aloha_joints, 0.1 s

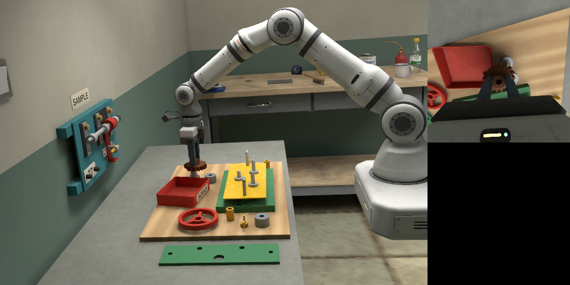R joints 13 44 82 0 54 -5, 670 -147 109, 0 -1 -100, -14 -99 1, 29. Torso joints 509. Base. Camera 389 1242 589, 15 -95 -29, -99 -13 -8
[0.235, 0.770, 1.429, -0.009, 0.942, -0.089, 0.26, 0.509, 0.000, 0.000, 0.000]

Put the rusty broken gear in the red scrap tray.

[0.150, 0.781, 1.407, -0.008, 0.955, 0.022, 0.00, 0.509, 0.000, 0.000, 0.000]
